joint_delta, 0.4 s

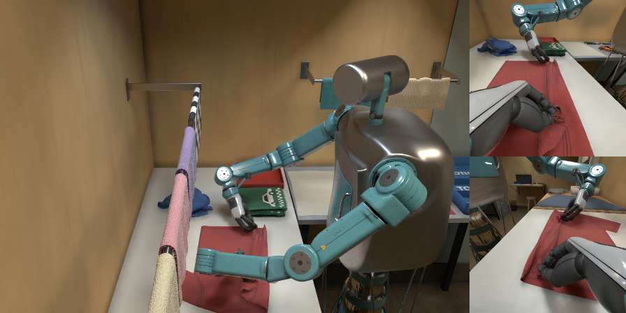R joints 44 29 -43 64 88 -95 -48, 391 -199 27, -62 0 -79, 16 98 -13, 0, tips 15 48 121, 24 51 124, 4 54 125. L joints 52 10 -44 46 81 -93 -43, 421 86 29, -67 1 -75, -17 97 16, 0, tips 11 -44 122, 22 -54 125, 4 -55 125. Torso joints 329. Base. Camera 478 1131 986, -1 -89 -45, -100 1 0

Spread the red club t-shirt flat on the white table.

R506498500492500496497514t500481504i498510502m500508501 L510494500484500498494515t506515503i500491501m500492501
